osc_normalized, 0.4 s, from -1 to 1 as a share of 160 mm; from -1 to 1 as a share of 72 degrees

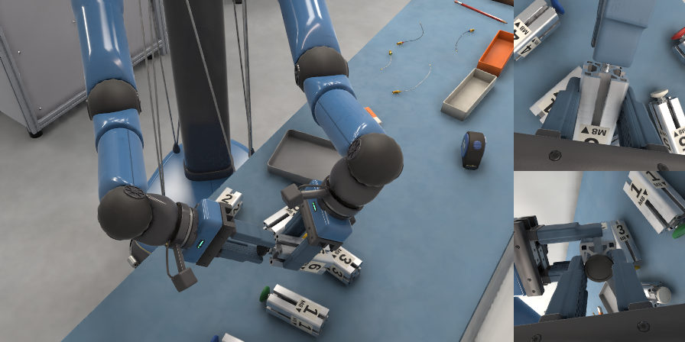R 745 42 156, 4 86 -50, 8 -51 -86, 29. L 745 92 134, 0 -50 -87, -100 0 0, 40. Camera 1245 -43 870, -68 11 -73, 16 99 0

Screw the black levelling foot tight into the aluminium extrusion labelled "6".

[-0.004, -0.001, 0.002, 0.001, 0.155, -0.089, 0.42, 0.000, 0.000, 0.000, 0.000, 0.000, 0.000, 0.37]
